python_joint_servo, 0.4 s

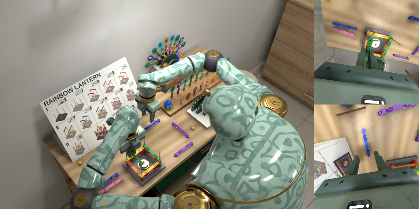R joints 106 22 -97 88 -118 100 -48, 549 -82 88, 0 1 -100, -99 13 0, 44. L joints 95 36 -70 118 141 -135 -58, 446 134 157, 0 0 -100, -15 -99 0, 11. Torso joints 220. Base. Camera -29 555 1166, 42 -50 -76, -77 -64 0
right.servo_j([1.852, 0.386, -1.696, 1.534, -2.061, 1.753, -0.834])
right.gripper.move(0.044)
left.servo_j([1.657, 0.623, -1.229, 2.051, 2.457, -2.356, -1.007])
left.gripper.move(0.011)
torso.move(0.220)
base.move(0.000, 0.000, 0.000)

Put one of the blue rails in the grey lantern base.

right.servo_j([1.834, 0.383, -1.705, 1.530, -2.078, 1.738, -0.810])
left.servo_j([1.654, 0.624, -1.229, 2.053, 2.453, -2.354, -1.006])
left.gripper.move(0.000)
